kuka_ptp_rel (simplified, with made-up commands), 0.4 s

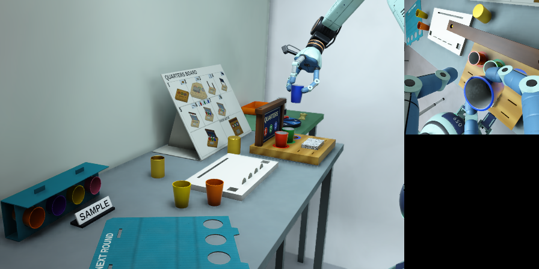R joints 46 23 95 45 85 44, 394 -194 211, 20 67 -71, -22 -68 -70, 42, tips 0 -29 147, 25 14 146, -25 14 147. Torso joints 209. Base. Camera 129 1128 398, 40 -88 -26, -91 -42 1

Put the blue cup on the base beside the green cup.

PTP_REL {A1 1.77, A2 -1.90, A3 11.18, A4 9.47, A5 -13.05, A6 1.75}
GRIP(27.7)
SET_index({index_x -0.2, index_y 1.0, index_z 1.6})
